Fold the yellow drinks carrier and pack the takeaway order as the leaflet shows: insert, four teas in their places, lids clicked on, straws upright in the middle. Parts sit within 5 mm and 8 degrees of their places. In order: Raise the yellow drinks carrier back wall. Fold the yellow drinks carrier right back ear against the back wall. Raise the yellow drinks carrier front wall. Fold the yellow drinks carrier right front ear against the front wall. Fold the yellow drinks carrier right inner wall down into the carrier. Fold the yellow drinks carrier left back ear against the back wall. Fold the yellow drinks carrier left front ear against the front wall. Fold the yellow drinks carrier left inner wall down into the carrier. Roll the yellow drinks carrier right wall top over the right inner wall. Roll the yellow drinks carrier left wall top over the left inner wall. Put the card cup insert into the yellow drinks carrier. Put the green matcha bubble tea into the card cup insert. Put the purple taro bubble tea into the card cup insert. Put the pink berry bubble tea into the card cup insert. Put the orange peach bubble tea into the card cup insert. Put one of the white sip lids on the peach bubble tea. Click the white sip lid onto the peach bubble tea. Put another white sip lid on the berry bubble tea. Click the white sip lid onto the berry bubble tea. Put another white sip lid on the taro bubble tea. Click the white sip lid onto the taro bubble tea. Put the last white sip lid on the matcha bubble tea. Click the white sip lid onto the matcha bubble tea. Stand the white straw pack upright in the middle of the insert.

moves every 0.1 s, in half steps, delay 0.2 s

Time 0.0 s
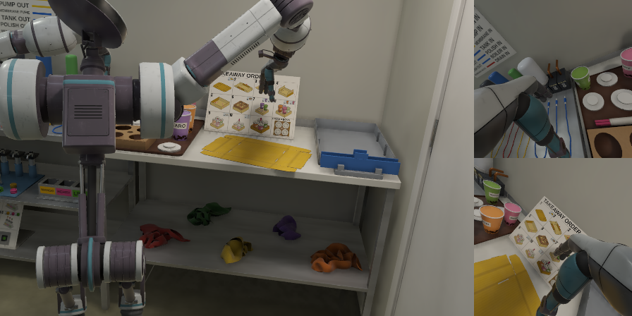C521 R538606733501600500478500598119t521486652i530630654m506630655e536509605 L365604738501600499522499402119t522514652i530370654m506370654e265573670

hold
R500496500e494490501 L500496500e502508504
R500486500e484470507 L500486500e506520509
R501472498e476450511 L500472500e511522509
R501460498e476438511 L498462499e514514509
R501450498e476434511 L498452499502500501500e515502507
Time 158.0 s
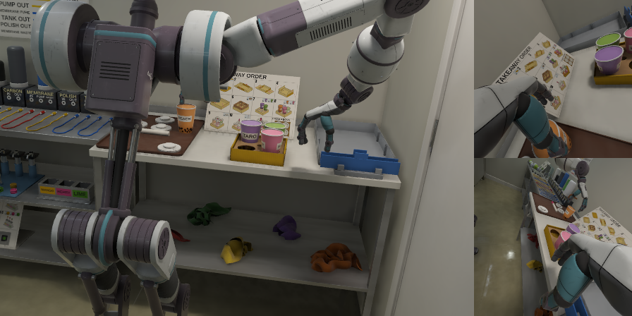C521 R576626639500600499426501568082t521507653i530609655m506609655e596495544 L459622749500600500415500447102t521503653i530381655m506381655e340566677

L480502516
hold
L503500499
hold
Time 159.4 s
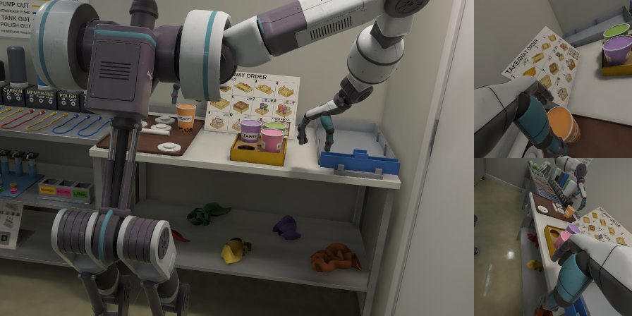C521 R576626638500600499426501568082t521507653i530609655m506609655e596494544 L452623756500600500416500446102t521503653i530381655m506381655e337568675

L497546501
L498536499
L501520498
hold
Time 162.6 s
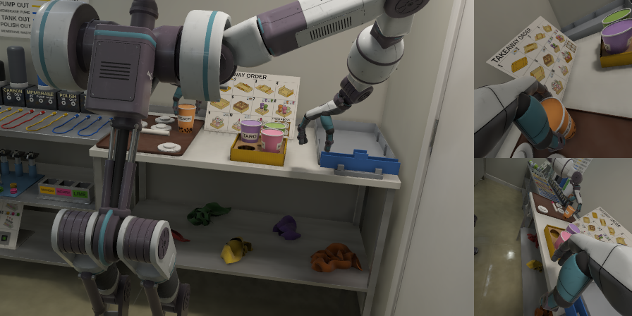C521 R576626639500600499426501568082t521507653i530609655m506609655e596495544 L451637756500600500416500446075t522490653i530395655m506394654e338573675

L541470401e485484498
L544474400e489488498
L545484398e496498500
L544482400e502498501
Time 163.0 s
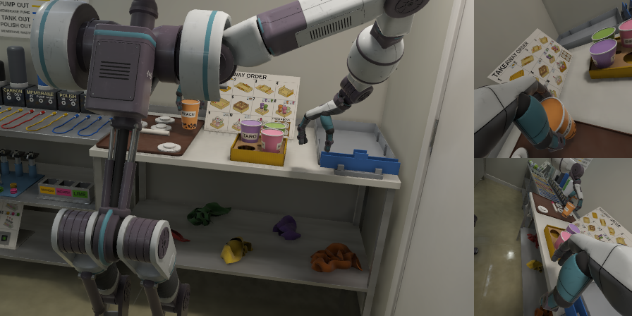C521 R576626639500600499426501568082t521507653i530609655m506609655e596494544 L457627741500600501416501446075t522490653i530395655m505394654e334569674

L544484400e508500503
L544482400e511500505
L545482398e515500507
L544484400e521502508
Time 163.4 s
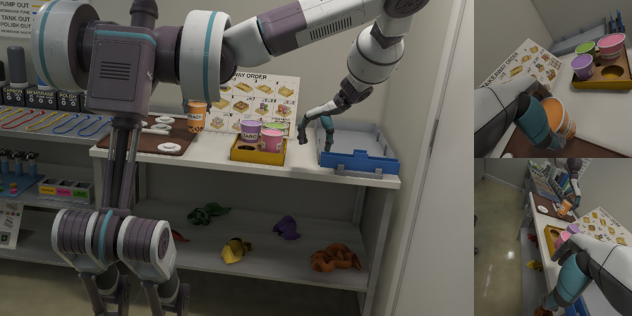C521 R576626639500600499426501568082t521507653i530609655m506609655e596495544 L466624721500600501416500446075t522490653i530395655m505394654e333569674

L547482402e530502512
L554484407e543504518
L571488422e563506523
L587490441e584506527
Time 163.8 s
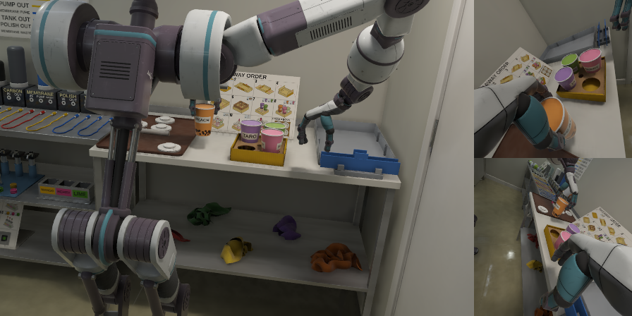C521 R576626639500600499426501568082t521507653i530609655m506609655e596494544 L475621700500600501416500446075t522490653i530395655m505394654e338570675

L600492461e601504528
L606498475e607506525
L609496484e609504522
L607496487e608502516
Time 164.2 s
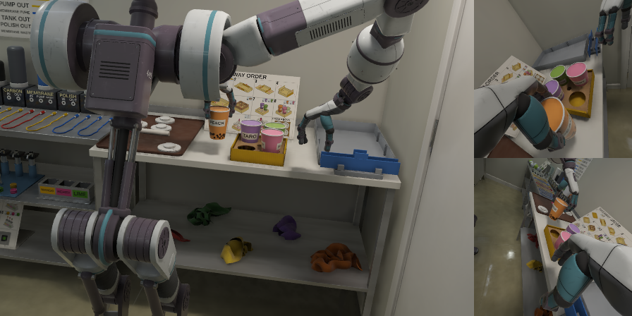C521 R576626639501600499426501568082t521507653i530609655m506609655e596494544 L489619688500600500416500446075t522490653i530395655m505394654e354571680

L593496488e593502509
L575496490e573502504
L544496494e541502502
Le513502501
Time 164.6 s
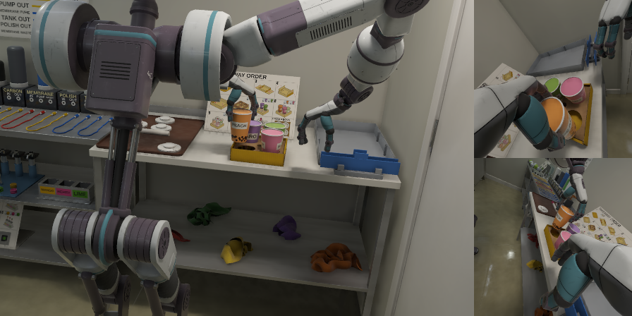C521 R577626639500600499426501568082t521507653i530609655m506609655e596494544 L513620684499600500416499446075t522490653i530395655m505394654e376572684

hold
hold
hold
Lt499485500i499509500m501506500
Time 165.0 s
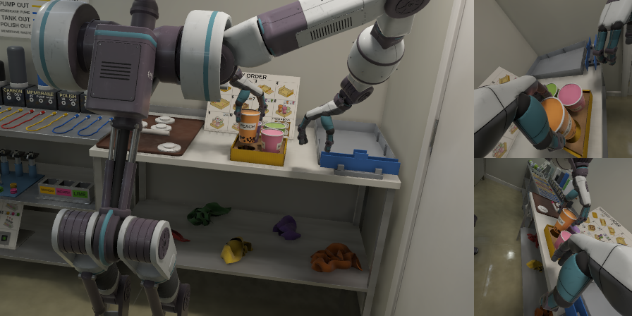C521 R577627639500600499426501568082t521507653i530609655m506609655e596494544 L519620684499600500416499446075t522490653i530395655m505394654e381572684

hold
L501496498
hold
hold
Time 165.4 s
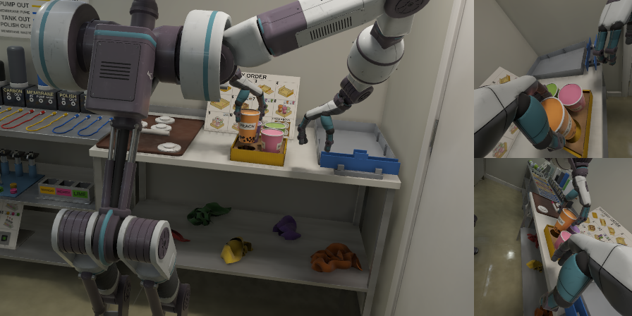C521 R577626639500600499426501568082t521507653i530609655m506609655e596495544 L519619684500600500416500446075t521490653i530395655m506394655e381572684

hold
L501530498
L499562497e496534491
L499582497e498542489
L499570502e495536490
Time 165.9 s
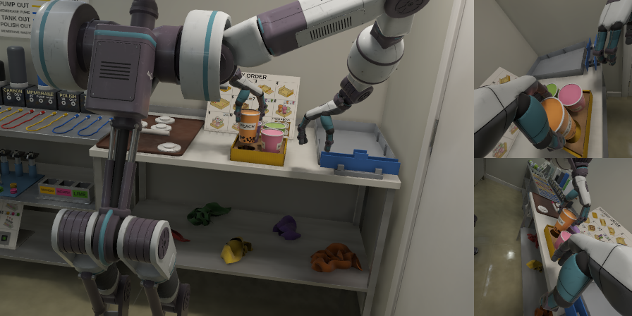C521 R576626639500600499426501568082t521507653i530609655m506609655e596494544 L519619684500600500416500446075t521490653i530395655m506394655e381573684

L498554499e496530491
L498532499t501486499e497518493
Le498508499
hold
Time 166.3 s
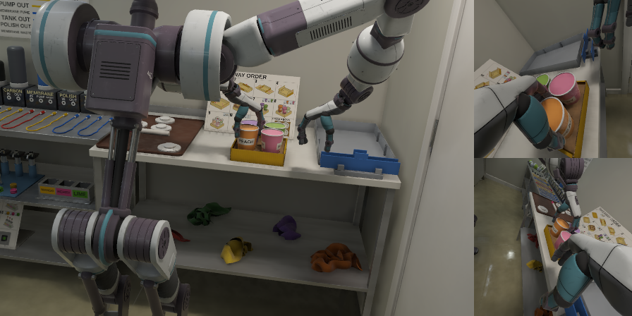C521 R576626639500600499426501568082t521507653i530609655m506609655e596494544 L519636683500600500416500446075t521490653i530395655m506394655e381581681

L500502500
L500502500
L500498500
hold
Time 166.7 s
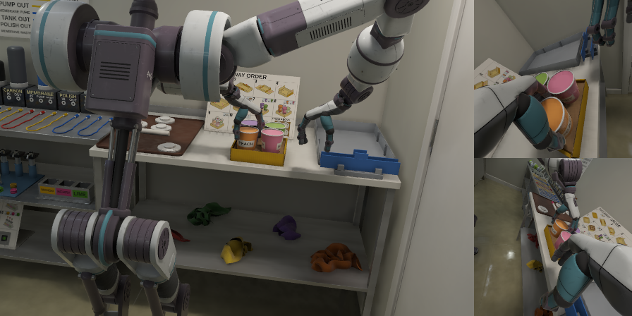C521 R576626638500600499426501568082t521507653i530609655m506609655e596495544 L519637683500600500416500446075t521490653i530395655m506394655e381582681

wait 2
L500500500t501488500i499508499m500505499
Lt501495500i500503500m500502500
Lt500501500i500499500m500499500
hold
Lt500501500i500499500m500499500
Li500499500m500499500
Lt500502500i500497500m500497500
Lt500504500i500495500m500496500
Li500495500
Li500496500
Li500497500m500499500
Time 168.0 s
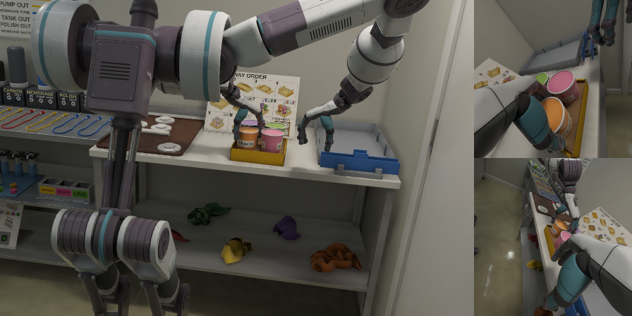C521 R576626639500600499426501568082t521507653i530609655m506609655e596495544 L519637683500600500416500446084t521495653i530390655m506389655e381582681

L500480500t500504500i500493500m500496500
L500452500t500501500i500495499m500498499
L490424508t500504500i500493499m500496500
L474416519t500505500i500495499m500495500e475448513
L448440541500498500500i500498500m500495500e450456508
